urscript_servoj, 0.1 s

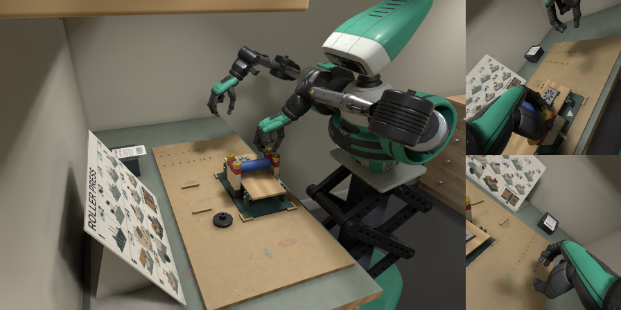R joints 137 90 -101 131 80 -79 42, 457 -308 986, 0 0 -100, 100 -1 0, 32, tips 15 24 124, 24 71 125, 6 71 125, -10 41 66, -21 39 59. L joints 130 29 -98 130 75 -70 79, 392 -48 945, 0 1 -100, -88 47 1, 16, tips 19 -31 124, 23 -63 125, 5 -60 125, -9 -41 58, -21 -41 52. Torso joints 161. Base. Camera 831 767 1415, -32 -82 -47, -93 36 1
servoj([2.3882, 1.5747, -1.7682, 2.2800, 1.3976, -1.3786, 0.7263]) # right
rq_move(169) # right
set_thumb([0.015, 0.024, 0.124]) # right
set_index([0.024, 0.071, 0.125]) # right
set_middle([0.006, 0.071, 0.125]) # right
set_ring([-0.010, 0.041, 0.066]) # right
set_little([-0.021, 0.039, 0.059]) # right
servoj([2.2729, 0.5110, -1.7048, 2.2628, 1.3123, -1.2135, 1.3703]) # left
rq_move(212) # left
set_thumb([0.019, -0.031, 0.124]) # left
set_index([0.023, -0.063, 0.125]) # left
set_middle([0.005, -0.060, 0.125]) # left
set_ring([-0.009, -0.041, 0.058]) # left
set_little([-0.021, -0.041, 0.052]) # left
set_torso([0.161])
set_base([0.000, 0.000, 0.0000])

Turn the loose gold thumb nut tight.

servoj([2.3863, 1.5798, -1.7701, 2.2827, 1.3953, -1.3765, 0.7244]) # right
set_thumb([0.015, 0.023, 0.124]) # right
set_little([-0.021, 0.039, 0.060]) # right
servoj([2.2155, 0.6002, -1.6906, 2.2571, 1.3709, -1.0572, 1.0193]) # left
rq_move(255) # left
set_thumb([0.016, -0.062, 0.111]) # left
set_index([0.021, -0.046, 0.119]) # left
set_middle([0.005, -0.048, 0.119]) # left
set_ring([-0.010, -0.042, 0.057]) # left
set_torso([0.162])
set_base([0.000, 0.000, 0.0001])
